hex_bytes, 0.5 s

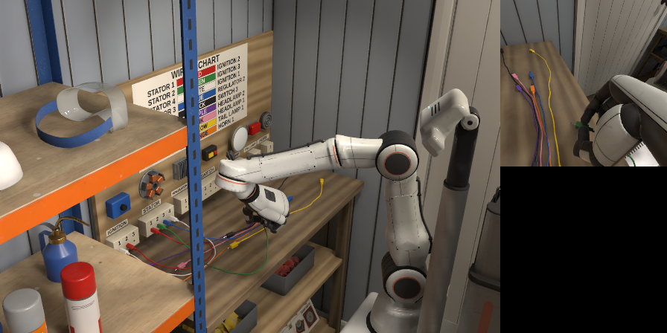R 44 924 1479, -18 90 41, 97 10 20, 0, tips 23 53 154, 26 80 157, 9 64 89, -14 61 80, -31 59 72. Base. Camera 1011, 0 45 89, 100 -1 0

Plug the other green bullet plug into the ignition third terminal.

5D11E2784A787714E1FFF800800800800800800800800800800800800800800800800800800
